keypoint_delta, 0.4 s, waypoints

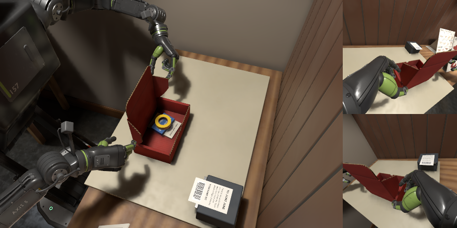R -172 735 426, 16 62 77, 98 1 -21, 29, tips 15 16 124, 15 78 125, 7 43 74, -10 40 66, -22 39 59. L -66 734 697, -37 62 -69, -88 -1 47, 30, tips 15 -16 124, 15 -78 126, 6 -43 74, -10 -40 66, -21 -39 59. Base. Camera 895, -3 81 58, 100 3 0

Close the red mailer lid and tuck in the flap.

R514501525496500502505499500t500498500i500502500m500500500r500500500l500500500 L491499475498501502506500498t500501500i500499500m500500500r500499499l500500500 B500500500
